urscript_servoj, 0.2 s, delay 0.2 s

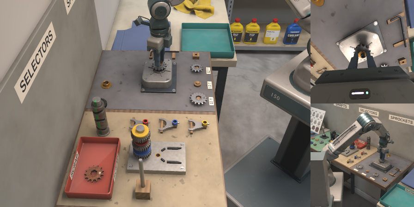R joints 82 46 38 94 -34 52 -146, 371 -459 84, 1 0 -100, -91 -42 -1, 25. Torso joints 563. Base. Camera 994 284 809, -45 -56 -70, -77 64 -2
servoj([1.4273, 0.8028, 0.6643, 1.6323, -0.5867, 0.9086, -2.5480])
rq_move(198)
set_torso([0.563])
set_base([0.000, 0.000, 0.0000])

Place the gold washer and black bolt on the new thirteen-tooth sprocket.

servoj([1.4217, 0.8139, 0.6580, 1.6303, -0.5930, 0.9000, -2.5442])
rq_move(255)
set_base([0.000, 0.000, -0.0002])
